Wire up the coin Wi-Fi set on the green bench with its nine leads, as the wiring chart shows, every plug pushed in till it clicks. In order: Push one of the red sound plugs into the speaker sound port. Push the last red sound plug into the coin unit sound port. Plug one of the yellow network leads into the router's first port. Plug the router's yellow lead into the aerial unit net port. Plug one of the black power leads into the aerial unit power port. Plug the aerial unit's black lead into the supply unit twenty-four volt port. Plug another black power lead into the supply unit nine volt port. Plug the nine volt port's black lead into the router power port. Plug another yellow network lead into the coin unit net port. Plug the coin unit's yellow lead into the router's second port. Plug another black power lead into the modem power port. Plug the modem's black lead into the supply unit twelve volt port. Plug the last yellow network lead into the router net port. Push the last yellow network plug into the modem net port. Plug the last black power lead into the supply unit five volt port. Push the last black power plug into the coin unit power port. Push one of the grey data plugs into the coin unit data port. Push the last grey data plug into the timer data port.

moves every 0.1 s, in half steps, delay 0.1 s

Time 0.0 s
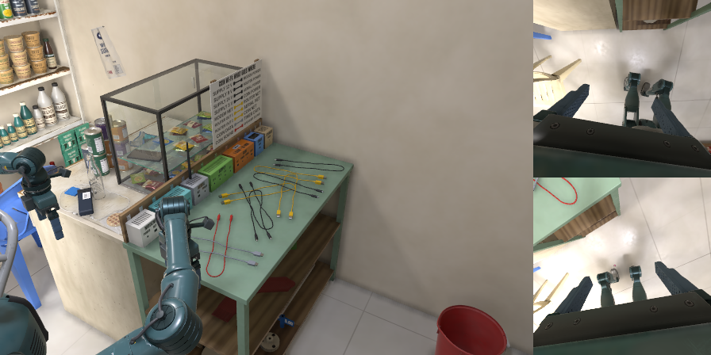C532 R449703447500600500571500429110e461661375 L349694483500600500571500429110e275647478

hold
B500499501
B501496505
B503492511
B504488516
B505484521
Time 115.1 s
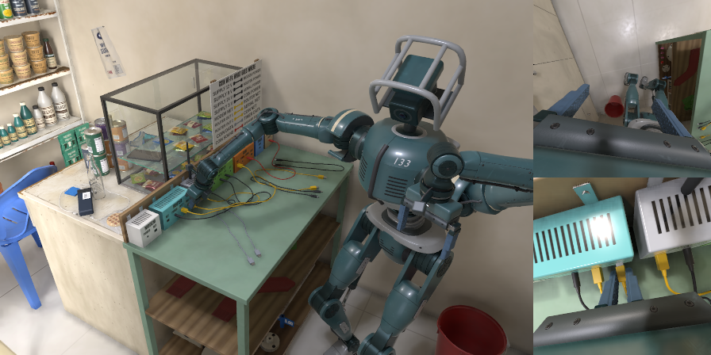C532 R430747587463591521550500587014e506667616 L593661434500600500443500582110e667614426

R479494512
hold
hold
R492498505500500504500
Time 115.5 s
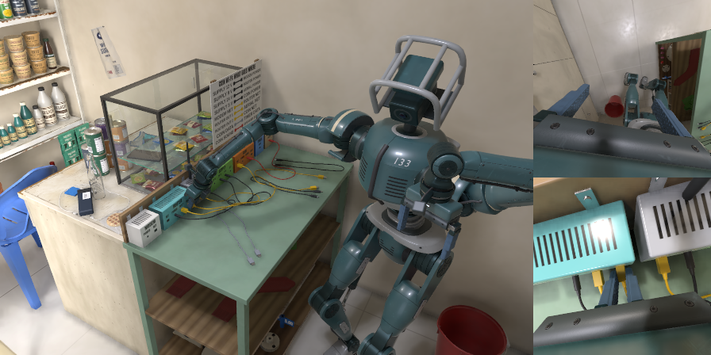C532 R429747588463591521550500587014e505668615 L593661434500600500443500582110e667614426

R500500500500498500513
R500502500
R502502500500500500500
hold
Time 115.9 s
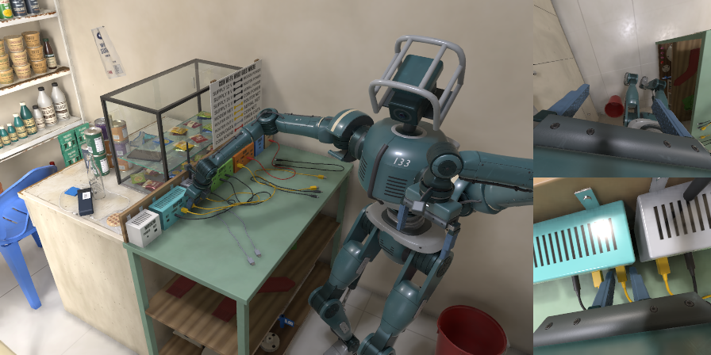C532 R429747588464591520549500587027e505668616 L592661434500600500443500582110e667614426

R504496498500500500496
R515478491
R533458481
R558450469
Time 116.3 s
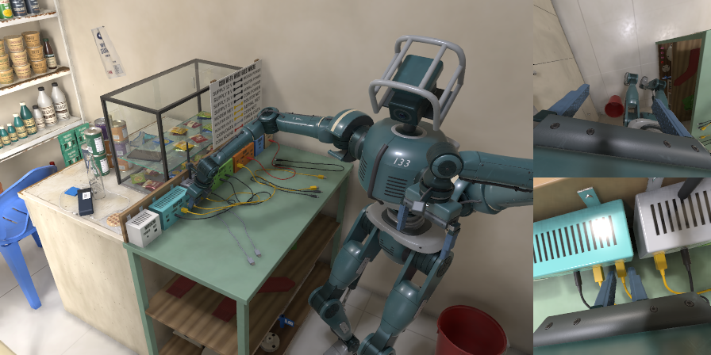C532 R432742586464591520549500587023e507666618 L592661434500600500443500582110e667614426

R577452459
R579466457
R569478462
R540490478
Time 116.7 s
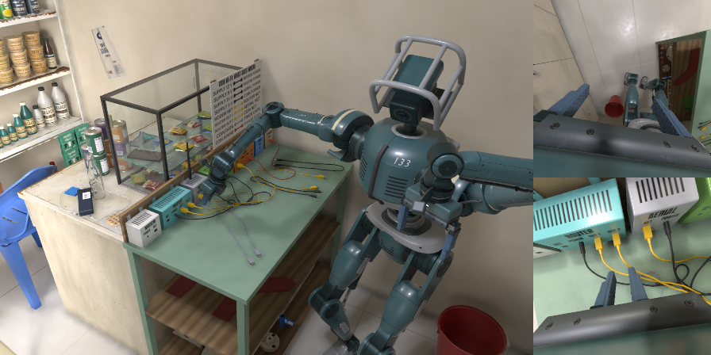C532 R446735578463591520549500587023e510664623 L593661434500600500443500582110e667614426

hold
hold
R500502500500500500500
hold
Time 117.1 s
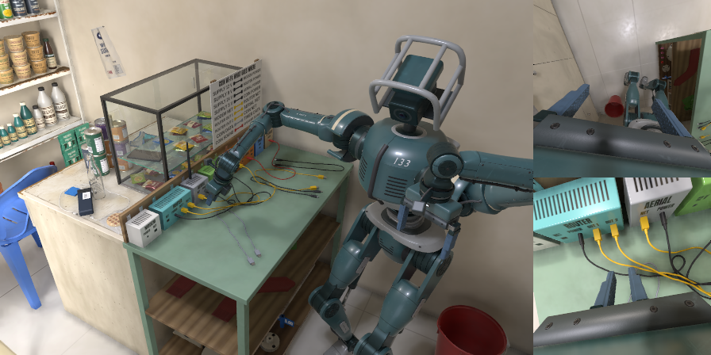C532 R450734576463591520549500587023e511664624 L592661434500600500443500582110e667614426

R500500500
hold
B505503496
B513509489
B523515481
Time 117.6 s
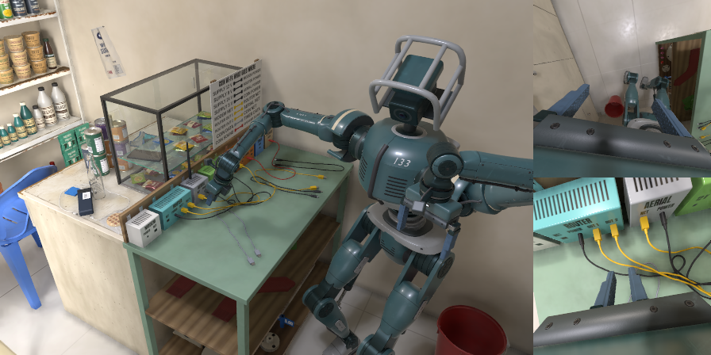C532 R450734576464591521550500587023e511664623 L591661433500600500443501582110e664614423

B531521474
B539525468
B545529464
B550532460
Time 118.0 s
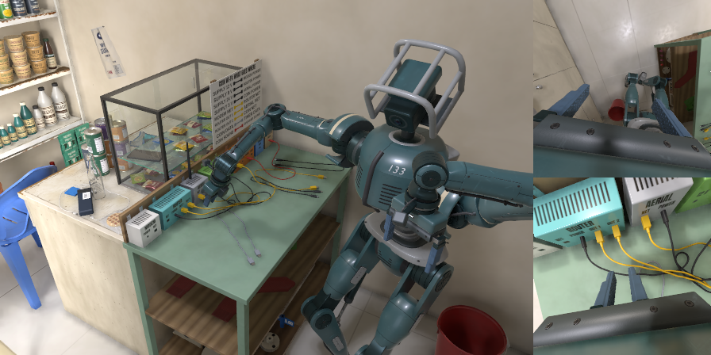C532 R447734574465591523556500583023e512664617 L579661421500600500449500586110e653614408

B553533457
B552533457
B551532458
B549531460
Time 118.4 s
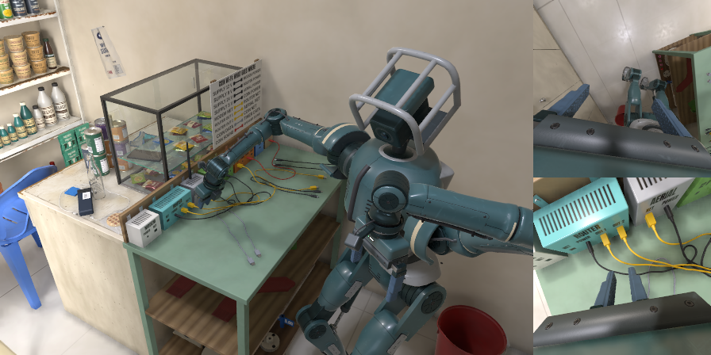C532 R443734571468591527566500576023e512664605 L554661402500600500460500592110e626614380

B545528464
B538524469
B530519475
B521514482
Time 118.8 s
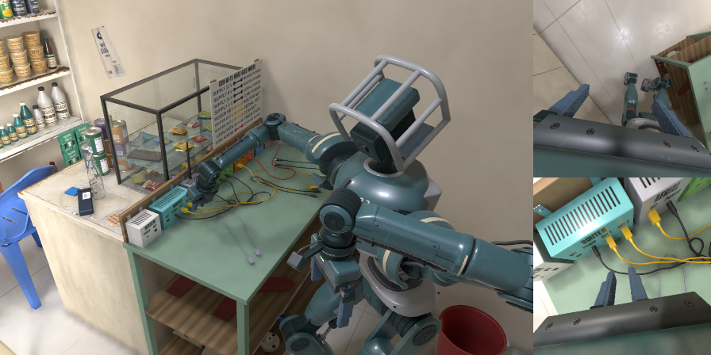C532 R438734568472591531574500567023e511664594 L528661388501600500471500596110e595614356

B512509490
hold
hold
hold
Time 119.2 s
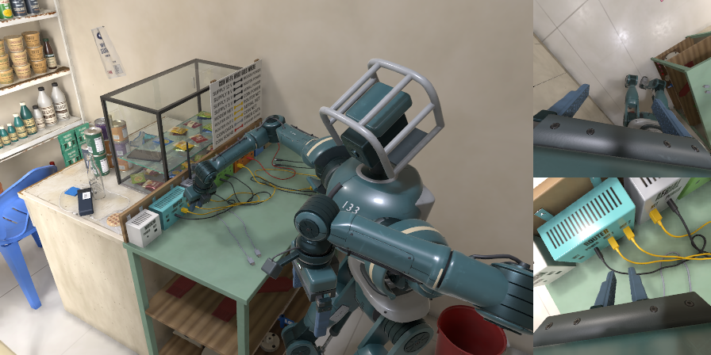C532 R437734567473591532576500565023e511664592 L523661385501600500474500597110e590614352

hold
hold
hold
hold
